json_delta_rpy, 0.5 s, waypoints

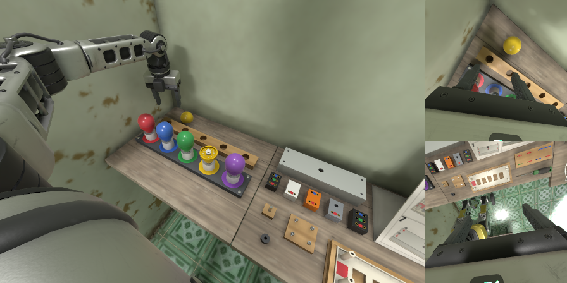R 265 -305 1211, 0 0 -100, 0 -100 0, 110. L 492 496 951, 9 4 -100, 41 -91 0, 70. Base. Head 33 46. Camera 108 44 1318, 58 38 -72, 55 -84 0

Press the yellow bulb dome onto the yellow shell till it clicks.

{"right": {"position": {"x": 0.1, "y": 0.0, "z": -0.2}}, "left": {"position": {"x": 72.4, "y": -13.0, "z": -60.8}, "rotation": {"roll": 0.7, "pitch": -2.0, "yaw": 5.7}}, "base": {"forward": -0.1, "left": 0.0, "turn_left": 0.0}, "head": {"pan": -0.1, "tilt": 0.0}}
